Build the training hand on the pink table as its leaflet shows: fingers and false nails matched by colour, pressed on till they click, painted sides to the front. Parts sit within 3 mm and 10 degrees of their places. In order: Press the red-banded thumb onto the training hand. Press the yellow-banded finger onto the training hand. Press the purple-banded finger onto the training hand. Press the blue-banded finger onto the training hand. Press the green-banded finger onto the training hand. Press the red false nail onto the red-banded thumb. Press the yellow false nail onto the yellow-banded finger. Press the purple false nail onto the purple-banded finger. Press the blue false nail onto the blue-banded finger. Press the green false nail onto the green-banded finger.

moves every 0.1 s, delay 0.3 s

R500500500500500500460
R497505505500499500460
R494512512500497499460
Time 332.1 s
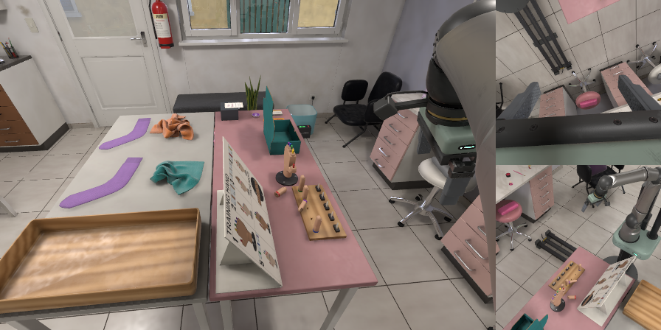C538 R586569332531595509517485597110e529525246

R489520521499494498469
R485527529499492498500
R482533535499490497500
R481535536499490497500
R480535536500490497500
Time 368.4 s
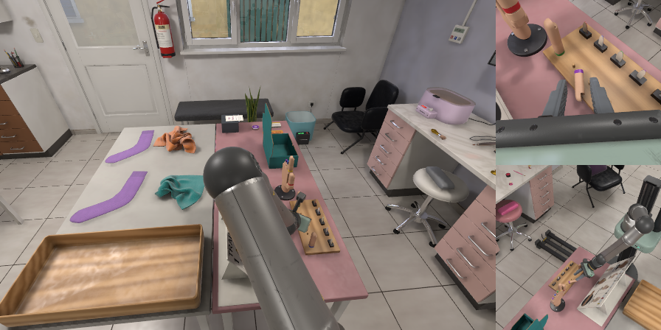C538 R552682401539565565586500449031e496566328

R500515500
R501519502
R503520504
R504517506
R504511507
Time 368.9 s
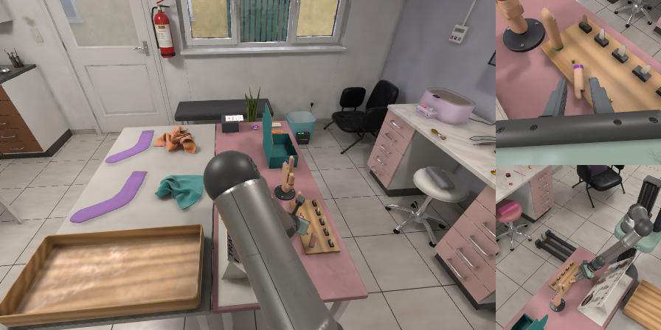C538 R552685401539565565586500449031e495570330

R503505504
R501502502
hold
hold
R500500500500500501469
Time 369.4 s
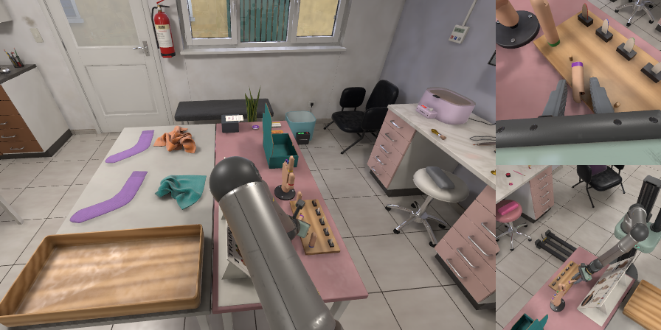C538 R554693404539565565586500449031e497577335

hold
hold
hold
hold
hold
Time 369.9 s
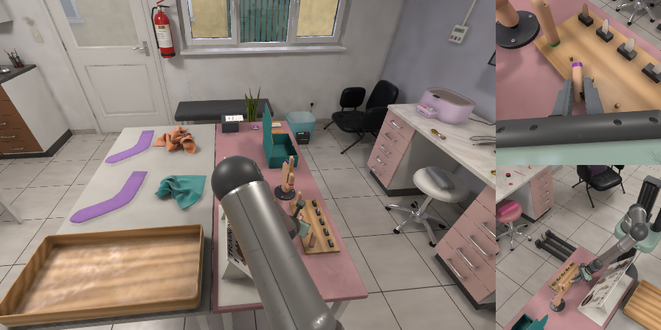C538 R554693404538565565586501449015e497576335

R500490499
R499481499498500500500
R496482495490497502500
R492488491480494504500
R491495488474492506500
R489501486472490507500
R489503486471490507500
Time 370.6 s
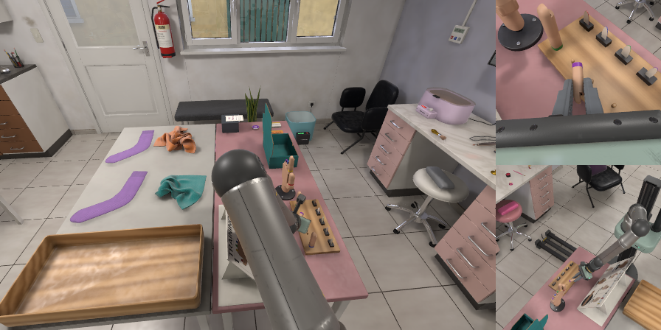C538 R553688404538568563586499450014e500569332

R489503485470490507500
R489502484470490507500
R490501484471490507500
R489501484470490507500
R489502484470491507500
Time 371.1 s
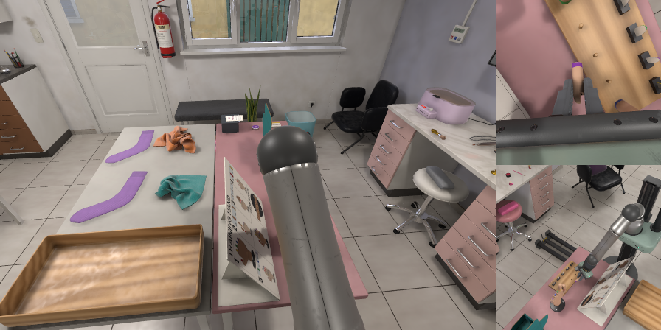C538 R547687396521594527594488468014e520558331

R490501484470491507500
R491499484471490507500
R491500485473491506500
R492502487475493505500
R495507491482495504500
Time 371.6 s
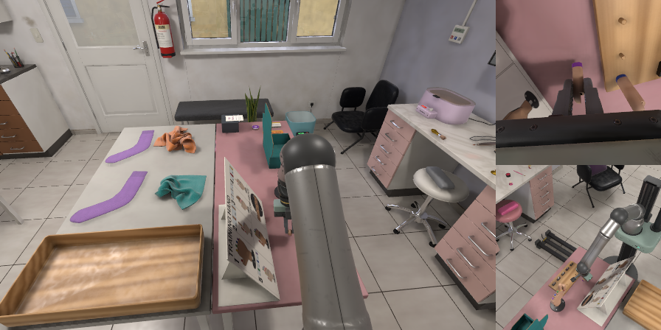C538 R541687386508595469599490496014e531568340

R498511495490497503500
R498509497495498501500
R499506499
R500503500
R500503500
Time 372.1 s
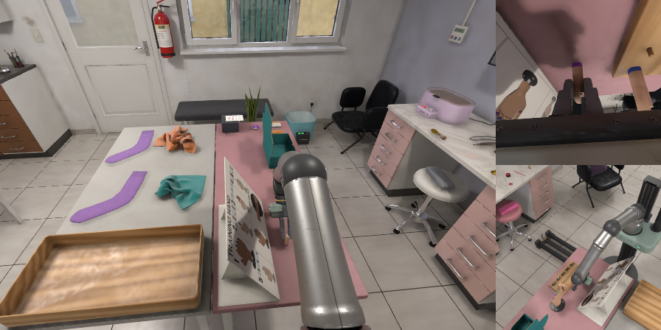C538 R538689381506577436599500510014e532586349

hold
hold
R500500500500500500500
hold
hold
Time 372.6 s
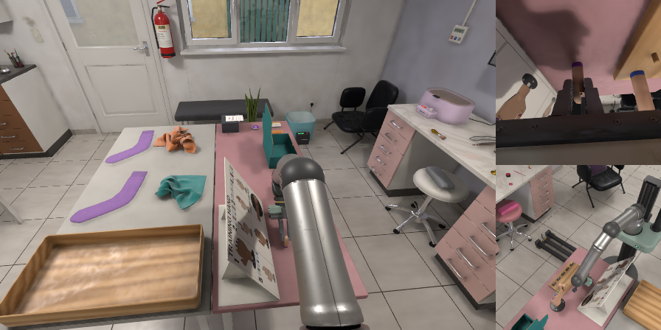C538 R538690380507575435599500511015e532588350

hold
R500500500500500500517
hold
hold
hold
R500497500
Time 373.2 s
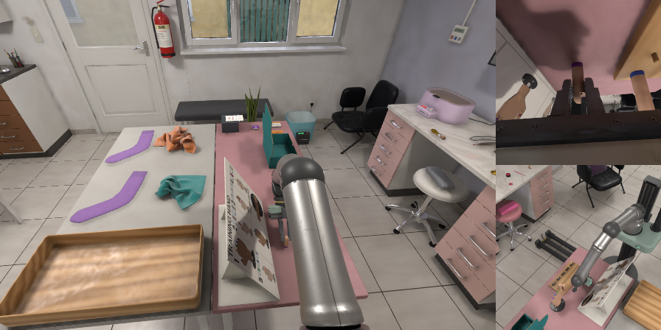C538 R538690380507575435599500511031e532588350

R500489500501500500500
R500479500502500501500
R500469499505500501500
R501468498511500501500
R501477498520499503500
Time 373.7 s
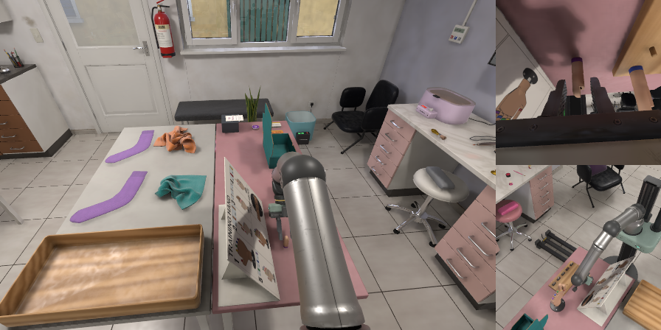C538 R538687380507576436599500511033e532586349

R501489498526498504500
R501497497529498504500
R500500497530499504500
R500501498531499504500
R500502499531499505500
